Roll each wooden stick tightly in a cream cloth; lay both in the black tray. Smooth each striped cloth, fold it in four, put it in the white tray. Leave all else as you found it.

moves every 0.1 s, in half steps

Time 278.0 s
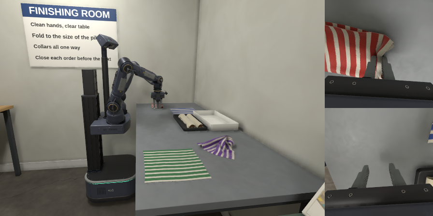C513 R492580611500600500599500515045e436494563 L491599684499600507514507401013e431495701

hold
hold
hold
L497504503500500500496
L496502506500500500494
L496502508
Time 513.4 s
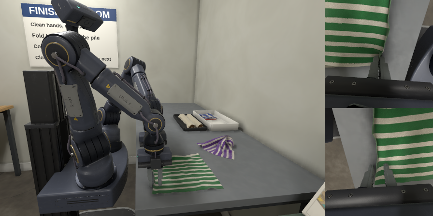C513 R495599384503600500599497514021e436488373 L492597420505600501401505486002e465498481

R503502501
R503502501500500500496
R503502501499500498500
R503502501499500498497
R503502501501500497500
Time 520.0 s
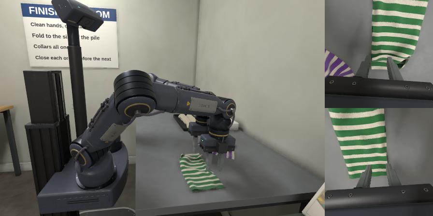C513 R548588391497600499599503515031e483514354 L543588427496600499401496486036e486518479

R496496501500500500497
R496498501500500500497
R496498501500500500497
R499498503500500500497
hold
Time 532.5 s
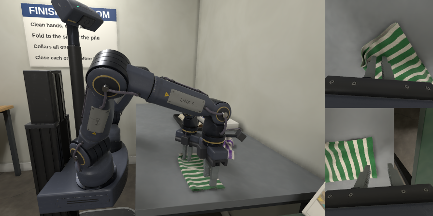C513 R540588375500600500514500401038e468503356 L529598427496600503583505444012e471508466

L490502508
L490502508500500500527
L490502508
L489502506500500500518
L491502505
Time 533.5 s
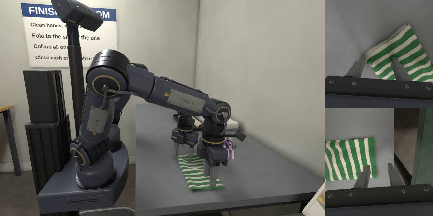C513 R540588375500600500514500401038e468503356 L525598430498600502583503444066e468505468

L490502508
L490502508500500500507
L490502508
L491502505
L493502504
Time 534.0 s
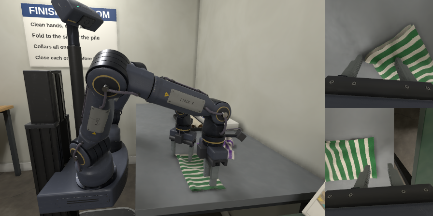C513 R540588375500600500514500401038e468503356 L523598431498600501583502444074e467503469

hold
hold
L495490504500502500500
R497500503 L496476506499504498496
R498500505 L498466505499504496500
L498466505497504499494
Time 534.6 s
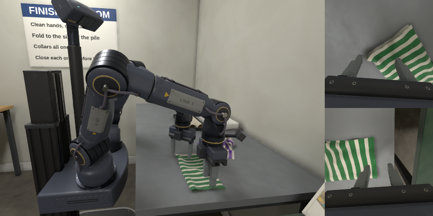C513 R540588376500600500514500401038e468503356 L523594432500600500582500442074e465501471

R499500503 L496472508497508499500
R498500505 L496476512500512500500
L494478519502516499500
R498498505 L491480524500518500495
R498500505 L489482529500522500500
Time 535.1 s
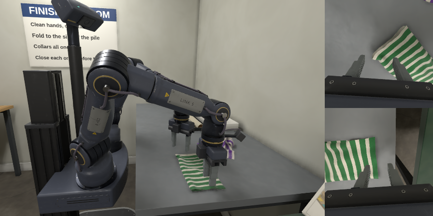C513 R540588377500600500514500401038e468503357 L522588435500600500574500433063e462498476

R499500504 L490482533500526500500
R499500504 L487482536500530500500
L485482537500532500495
R498500505 L484484541500534500500
R498500505 L485486543500536500500
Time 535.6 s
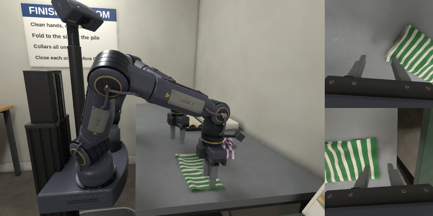C513 R540589377500600500514500401038e469503357 L519583445500600500552500414058e459494486

R498500507 L485488543500536500500
L485488543500536500495
R498498505 L485488543500536500500
R498500505 L483488544500536500500
L484490541502536499500
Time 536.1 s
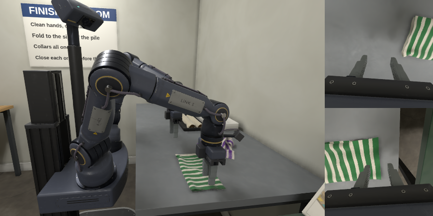C513 R540589379500600500514500401038e469503357 L515580457500600499519499402053e454491497

R499500504 L486492541502536499497
R499500504 L486494539501532502500
R498500505 L486494539500532500500
R498502505 L487494536500532500500
R498502505 L486494539500534500496
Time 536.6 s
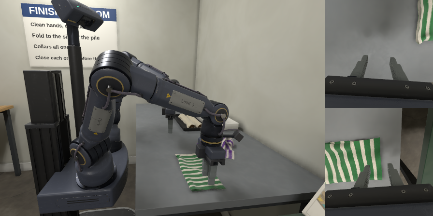C513 R540590379500600500514500401038e470503357 L512579466501600500490500401050e450490505

R498502505 L486494539500536500500
R498502505 L486494541500538500500
R498502505 L484496541500536500500
R498502505502500499500 L484496539500536500497
R498502505 L486496539502536499500
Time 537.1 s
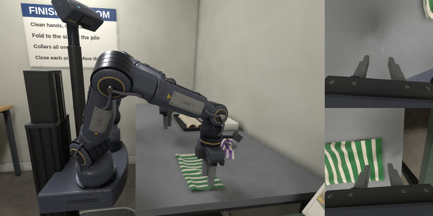C513 R540591381500600501514501401038e470503357 L508578478500600499454500411043e444489513

R499502504503500501500 L486496539502536499500
R499502504 L485496537500534500500
R497502503 L488496534500530500500
R497502503 L489496529500528500500
R499502503502500499500 L489496525500524500497
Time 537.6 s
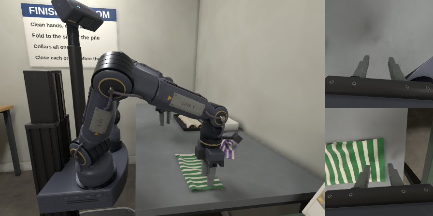C513 R539592382500600502514502401038e471504357 L505577487500600500429500430043e439489518

L491498522500520500500
R499500503 L493498517500516500500
L495498510
hold
hold
hold
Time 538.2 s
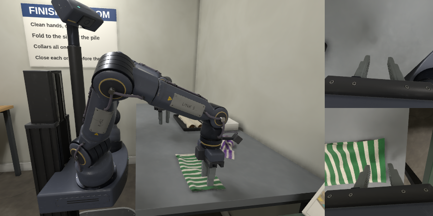C513 R540592382500600503514503401038e471504357 L504577490500600500421500438040e437489520

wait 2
R497506499
R497514497
R499516496
R499516498
R498514501
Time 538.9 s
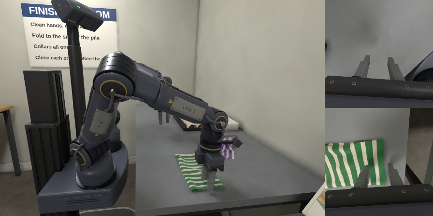C513 R540596381500600503514503401038e472505356 L504577490500600500421500438040e437489520

R498512501
R498510501
R498508501
R498506501
R498504501
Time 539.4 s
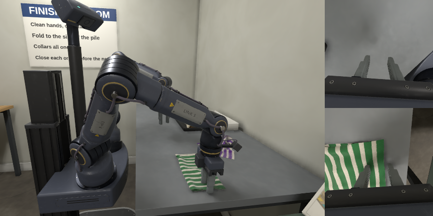C513 R540599381500600503514503401038e473506356 L504577490500600500421500438040e437489520

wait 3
R498502501500500500497
R497502503502500499493
R498502505
R498502507501502502489
R496502508
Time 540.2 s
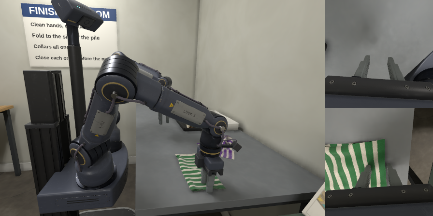C513 R540599382499600504514504401028e474506356 L504577490500600500421500438040e437489520

R497502503500500500495
R498502505
R498502505502500499496
R496502506
R496502506503500501496
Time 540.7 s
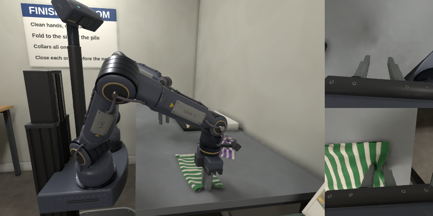C513 R539599383500600505514505401019e473506356 L504577490500600500421500438040e437489520

hold
R498502505502500499496
R498502507
R498502505500500500497
R498502505
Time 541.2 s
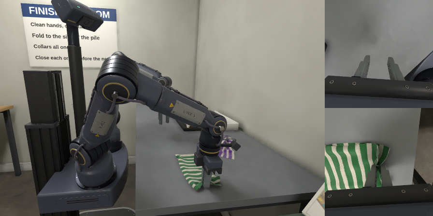C513 R539599384499600507514507401009e474506356 L504577490500600500421500438040e437489520

R496502506500500500497
R496502508
R498502507
hold
R497504503
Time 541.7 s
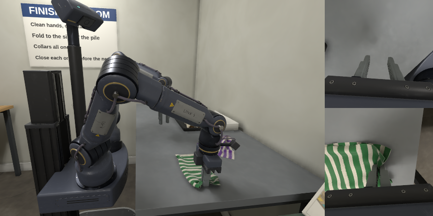C513 R539598386499600506514506401005e474506356 L504577490500600500421500438040e437489520

hold
R499502503500500500508
hold
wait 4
R497498503
R497490503496500499507
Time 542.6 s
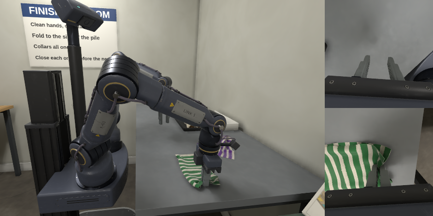C513 R539598386499600506513506401005e474506356 L504577490500600500421500438040e437489520

R498484505493500498500
R498478507493498498500
R497476510493500498500e498496505
R496474514491500499500
R495470523491500499500
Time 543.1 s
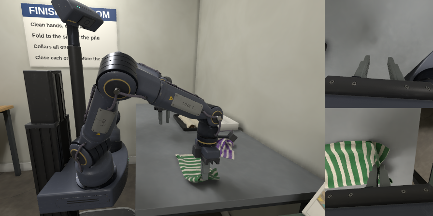C513 R539593388500600499514499401003e473504358 L504577490500600500421500438040e437489520

R495466534491500499500
R492468539491500499500
R493472541491500499500
R491478543493500498500
R491484543493500498500
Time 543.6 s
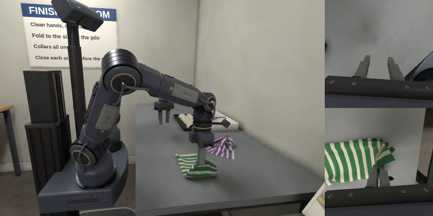C513 R537585398502600491514491401003e474501364 L504577490500600500421500438040e437489520

R491486543491500499500
R491488541492500501500
R493490534494500500500
R494494525496500499500
R496496512497500499500
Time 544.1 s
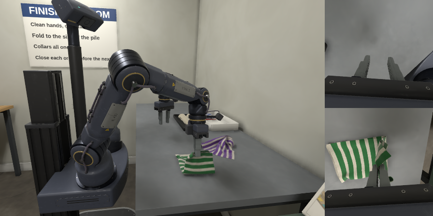C513 R536583408502599485514485402003e477501369 L504577490500600500421500438040e437489520

R498498505
hold
hold
hold
hold
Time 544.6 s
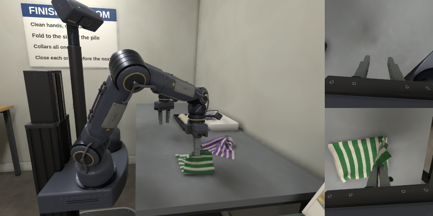C513 R535583409502599484514484402003e477501369 L504577490500600500421500438040e437489520

hold
R499500498
hold
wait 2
R497500510498500501507
R494502519496500499500
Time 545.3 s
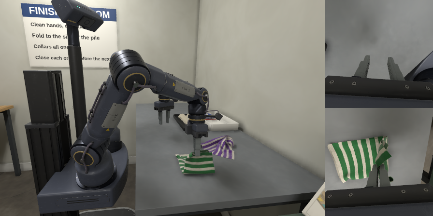C513 R535583409502599484514484402003e478501369 L504577490500600500421500438040e437489520

R494504527493500498500
R494506532493500498500
R493506536494500500500
R493506534494500500500
R495508534495498498500e523512518
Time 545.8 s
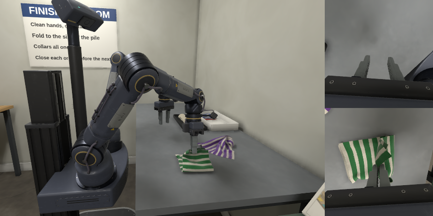C513 R534585417503598478513478403003e483503375 L504577490500600500421500438040e437489520

R493508530495498498500
R493510528496500499500
R494514525496502499500
R495516523496500499500
R494518525
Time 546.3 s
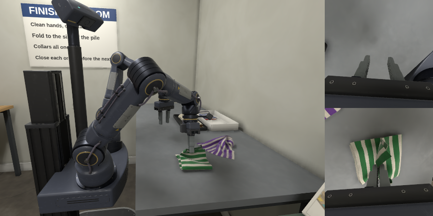C513 R533588424504596474513473404003e488505381 L504577490500600500421500438040e437489520

R495518523497500499500
R494518519497500499500
R494514515497500499500
R496510512
hold
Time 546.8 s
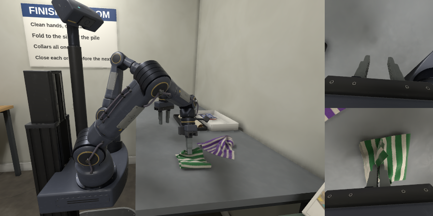C513 R532593430504596471514471405003e492507385 L504577491500600499421500438040e437489520

hold
hold
R499500503500500500510
R498502505503500501511
R496502508507500502500
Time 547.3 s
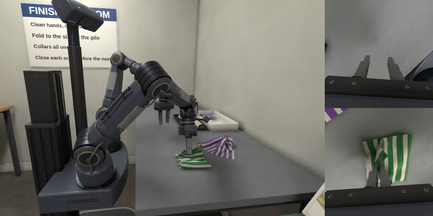C513 R532594431504596473514473405011e492508385 L504577491500600499421500438040e437489520

R497502510509500501520
R498500511509500501500
R498500511511500501514
R496498512515500501500
R496498514518500502509
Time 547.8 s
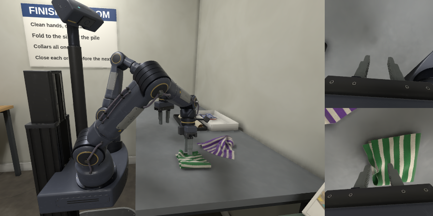C513 R531594435502599484514484402045e492508383 L504577491500600499421500438040e437489520

R496498514518500502500
R498498511516500503500
R498498507509500501500
hold
hold
hold
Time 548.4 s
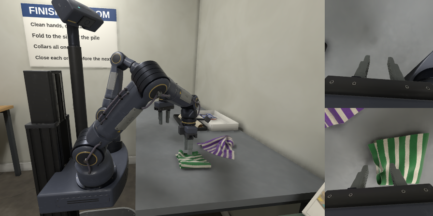C513 R531594437501600492514492401047e491508380 L504577491500600499421500438040e437489520

R496492495504500501497
R497484491506500500493
R497478486506500500500
R495478487507500502488
R496482482507500502500
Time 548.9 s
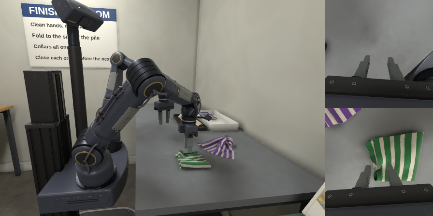C513 R531591435501600497514497401035e487506376 L504577491500600499421500438040e437489520

R495490480507500502490
R492496475504500501500e487498475
R490500472503500501490
R490504472503500501500
R490506472504500499496
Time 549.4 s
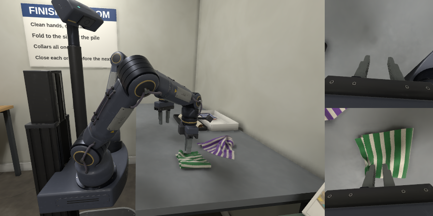C513 R530589428499600501514502401015e483505369 L504577490500600499421500438040e437489520

R490506478
R491508486502500499500
R493516492503500501500
R496522495503500501500
R496522499503500501500
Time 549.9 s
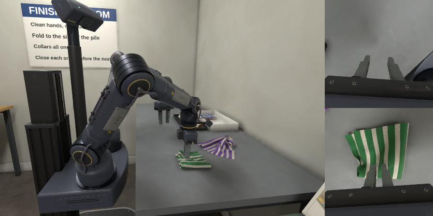C513 R528593424499600504514504401011e480504367 L504577490500600500421500438040e437489520

R496520499
R497514499
R500510500
R500508500
R498508501
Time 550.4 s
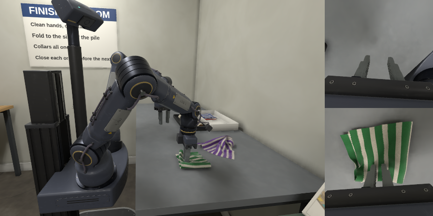C513 R528597424499600505514505401011e482505367 L504577490500600500421500438040e437489520

hold
R498504501
hold
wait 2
R497502503502500499506
R498502505502500499513
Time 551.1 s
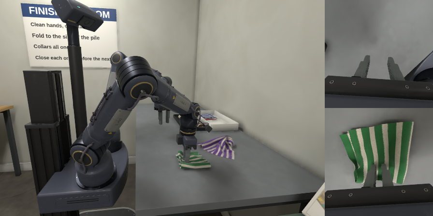C513 R528598424499600505514505401011e482506367 L504577490500600500421500438040e437489520

R496502508
R496502508500500500515
R496502508498500501500
R496502508498500501507
R497502510
